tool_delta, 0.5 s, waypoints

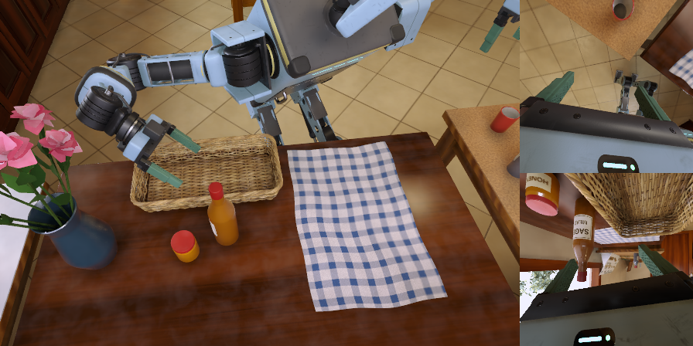R -177 588 428, 78 56 -28, 18 23 96, 110. L 622 508 757, 0 100 0, -90 0 -44, 110. Base. Camera 760, -1 83 56, 100 2 0

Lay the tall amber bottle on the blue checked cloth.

R529470516523495537500 L500500500 B500500500
